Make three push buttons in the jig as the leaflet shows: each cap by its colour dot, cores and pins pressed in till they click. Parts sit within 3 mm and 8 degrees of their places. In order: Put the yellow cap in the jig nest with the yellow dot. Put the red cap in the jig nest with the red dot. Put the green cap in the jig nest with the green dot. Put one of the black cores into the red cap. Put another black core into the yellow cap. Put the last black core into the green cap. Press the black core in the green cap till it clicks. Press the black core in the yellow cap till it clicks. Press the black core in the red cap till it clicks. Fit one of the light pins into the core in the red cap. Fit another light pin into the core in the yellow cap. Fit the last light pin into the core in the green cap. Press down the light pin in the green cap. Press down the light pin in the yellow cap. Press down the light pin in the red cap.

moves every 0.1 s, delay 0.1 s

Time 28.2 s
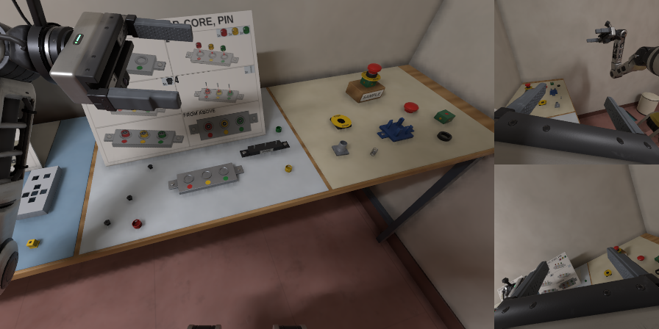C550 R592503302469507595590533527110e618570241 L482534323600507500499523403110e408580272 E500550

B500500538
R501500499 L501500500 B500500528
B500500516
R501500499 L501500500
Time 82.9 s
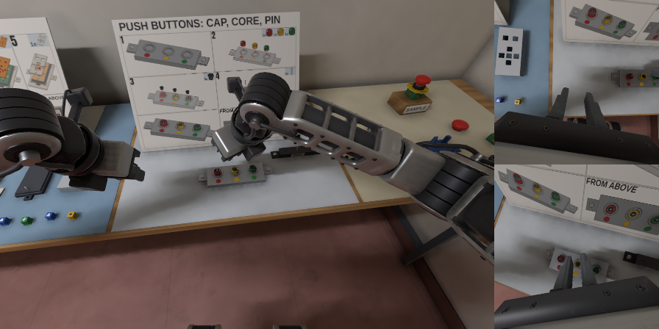C550 R495596341474589537582500558015e573566297 L445589320503591541600500492031e381554263 E500550

R551501517500505501500
R551500517500505500500
R550502517500505500500
R549506516500505500500
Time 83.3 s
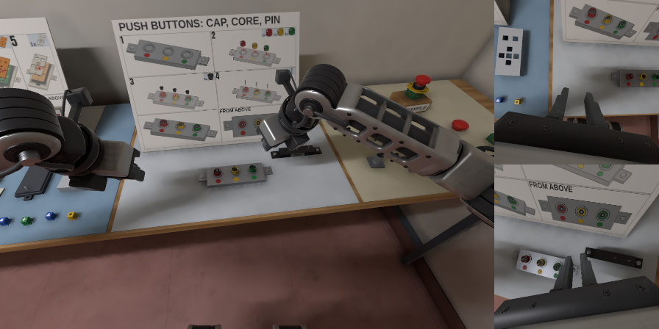C550 R517596349477589539586500552015e589564292 L445589320503591541600500492031e381554263 E500550

R542510514500504500500
R530513510500503500500
R517512506
R507506502500501499500
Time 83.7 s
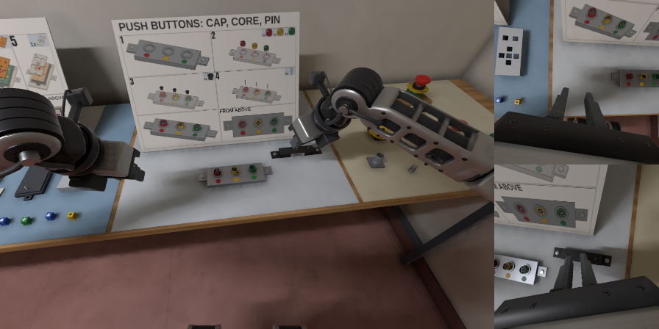C550 R534601354478589540588500547015e599563285 L445589320503591541600500492031e381554263 E500550

hold
hold
hold
R497503504
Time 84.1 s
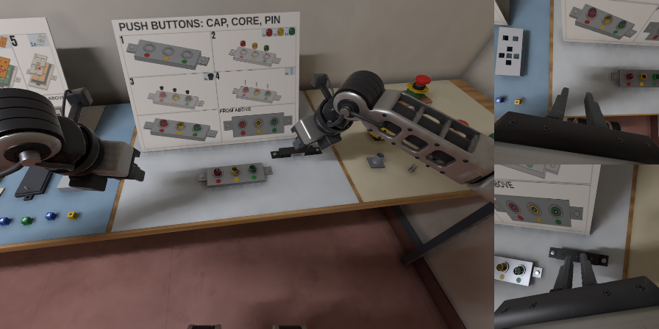C550 R534602354479589540589500546015e599563285 L445589320503591541600500492031e381554263 E500550

R495507507
R496509506
R499508503
R500505501
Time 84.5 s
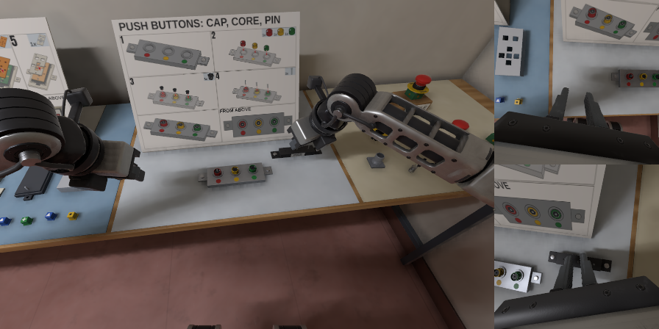C550 R533605356479589540589500546015e597564286 L445589320503591541600500492031e381554263 E500550

R499502500
hold
R500500499500500500485
hold
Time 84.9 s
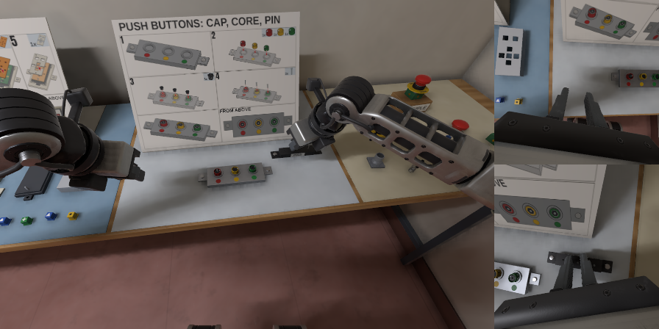C550 R532605356479589540589500546003e597564286 L445589320503591541600500492031e381554263 E500550

R500500500
hold
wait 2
R500496500
R500492500
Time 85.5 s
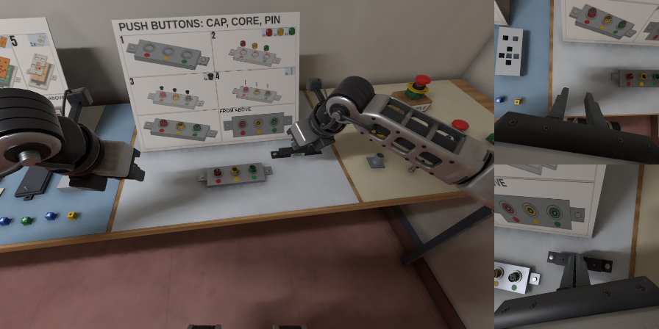C550 R532605356479589540589500546002e597564286 L445589320503591541600500492031e381554263 E500550

R500490500
R499490500
R494486498
R487482494500499500500
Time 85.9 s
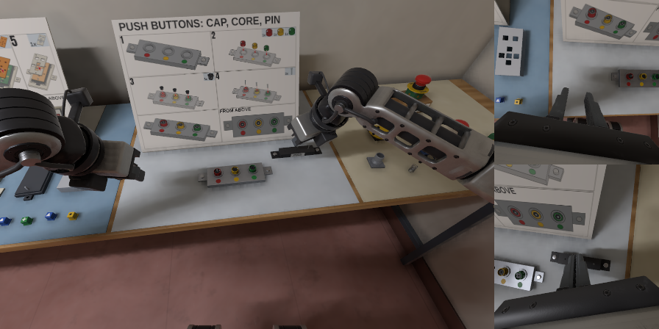C550 R531600356479589540589500546002e597563287 L445589320503591541600500492031e381554263 E500550

R474487488500497500500
R463495484500496500500
R456499481500495500500
R454500480500494500500
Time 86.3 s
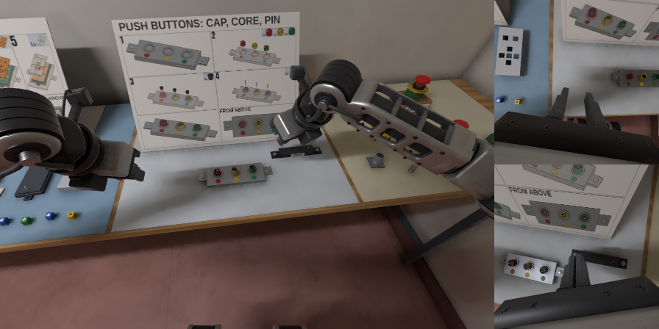C550 R517596349477589539586500551002e590563292 L445589320503591541600500492031e381554263 E500550

R453500479500493501500
R454501479500494501500
R460501482500495500500
R467503485500496500500
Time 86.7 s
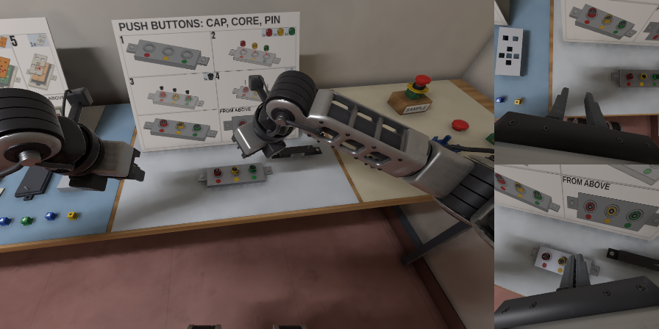C550 R498596341474589537581500559002e578566296 L445589320503591541600500492031e381554263 E500550

R481510491500497500500
R492515496
R499511499
R500504500
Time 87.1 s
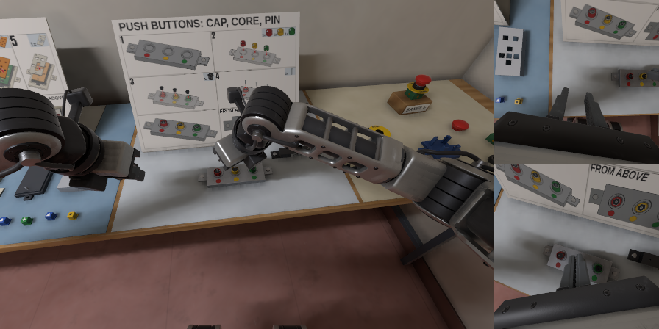C550 R493601338473589536579500561002e574567296 L445589320503591541600500492031e381554263 E500550

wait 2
R500501500
R501503501
R501505500
R501506500
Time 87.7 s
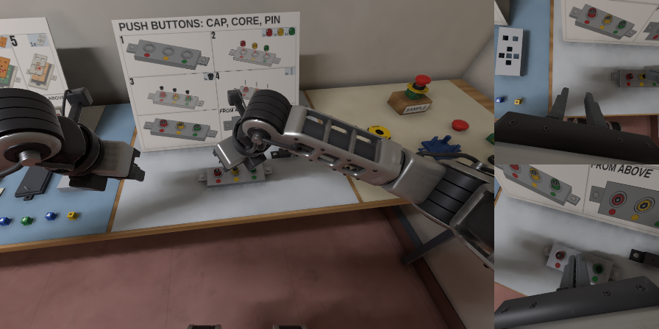C550 R493602339473589536579500561002e574568295 L445589320503591541600500492031e381554263 E500550

R500506500
R500506500
R500507500
R500508500
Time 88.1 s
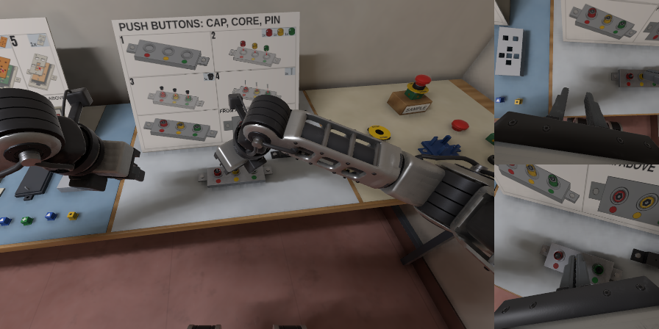C550 R493604339472589536579500561002e575569295 L445589320503591541600500492031e381554263 E500550

hold
hold
R500503500
R500501500
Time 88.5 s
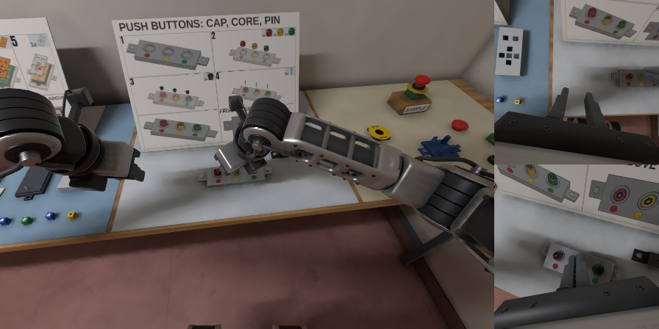C550 R493604339472589537579500561002e575569294 L445589320503591541600500492031e381554263 E500550

hold
hold
R500501500499500500513
hold
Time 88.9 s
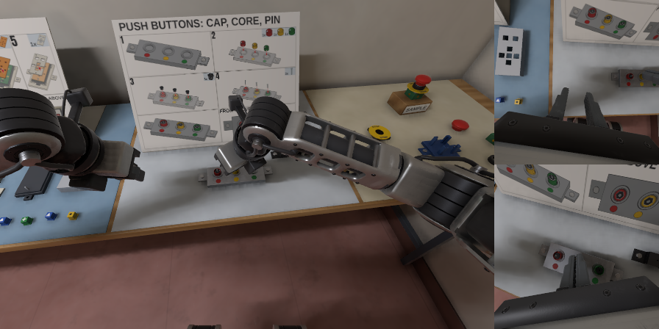C550 R493604339472589536579500561003e575569295 L445589320503591541600500492031e381554263 E500550

R500501500500500500500
hold
R500497500
R500491500
R504484502
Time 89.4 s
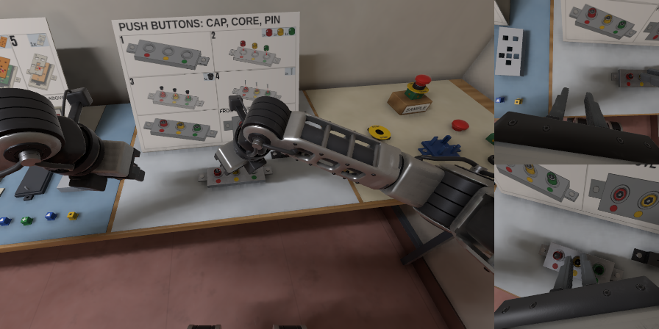C550 R493604338473589536579500561015e575569295 L445589320503591541600500492031e381554263 E500550

R510480503
R522483507500502500500
R534491512500504500500
R544498516500505500500
